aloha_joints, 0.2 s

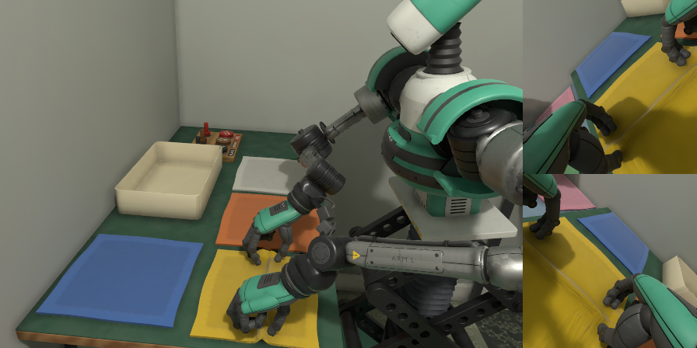R joints 58 6 -81 107 12 -100 78, 389 126 16, 2 -1 -100, 99 11 2, 29, tips 15 27 123, 24 70 125, 6 72 125, -10 40 65, -22 39 59. L joints 70 98 -88 132 48 -35 41, 402 319 16, 1 0 -100, -97 23 -1, 30, tips 15 -25 124, 24 -70 125, 6 -70 125, -10 -39 65, -22 -39 58. Torso joints 220. Base. Camera 410 823 557, 0 -90 -44, -100 -3 4
[1.217, 1.708, -1.539, 2.296, 0.846, -0.611, 0.708, 0.31, 0.015, -0.025, 0.124, 0.024, -0.070, 0.125, 0.006, -0.070, 0.125, -0.010, -0.039, 0.065, -0.022, -0.039, 0.058, 1.005, 0.099, -1.415, 1.871, 0.211, -1.743, 1.370, 0.31, 0.015, 0.027, 0.123, 0.024, 0.070, 0.125, 0.006, 0.072, 0.125, -0.010, 0.040, 0.065, -0.022, 0.039, 0.059, 0.220, 0.000, 0.000, 0.000]

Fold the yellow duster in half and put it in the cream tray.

[1.213, 1.704, -1.544, 2.290, 0.845, -0.609, 0.708, 0.31, 0.015, -0.027, 0.124, 0.024, -0.070, 0.125, 0.006, -0.069, 0.125, -0.010, -0.041, 0.066, -0.022, -0.039, 0.059, 1.003, 0.099, -1.419, 1.865, 0.212, -1.739, 1.369, 0.32, 0.015, 0.027, 0.124, 0.024, 0.069, 0.125, 0.006, 0.071, 0.125, -0.010, 0.040, 0.066, -0.021, 0.039, 0.059, 0.220, 0.000, 0.000, 0.000]
